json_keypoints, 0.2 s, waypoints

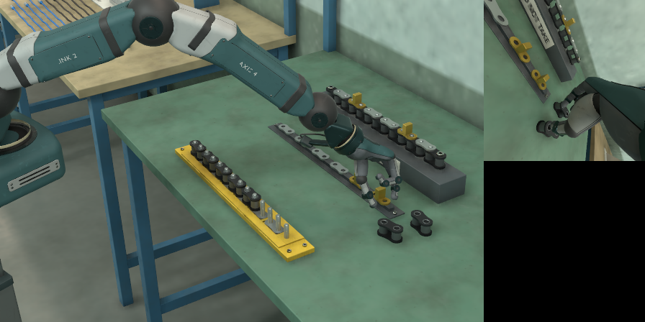R 579 -534 68, -12 -38 -92, 96 -29 -1, 23, tips 15 21 124, 15 73 125, 6 43 74. Base. Camera -571 -1299 950, 61 62 -50, 69 -72 -5
{"arm": {"points": [593.5, -488.0, 177.5, 558.5, -527.5, 67.6, 599.2, -540.0, 67.4], "thumb": [15.4, 20.6, 124.2], "index": [15.0, 73.0, 125.5], "middle": [6.4, 43.4, 74.3]}, "base": [0.0, 0.0, 0.000]}

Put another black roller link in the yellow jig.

{"arm": {"points": [617.0, -526.1, 169.9, 582.0, -569.1, 61.4, 622.8, -581.3, 61.4], "thumb": [15.5, 20.5, 124.2], "index": [15.0, 72.8, 125.4], "middle": [6.3, 43.5, 74.0]}, "base": [-0.1, 0.0, 0.000]}
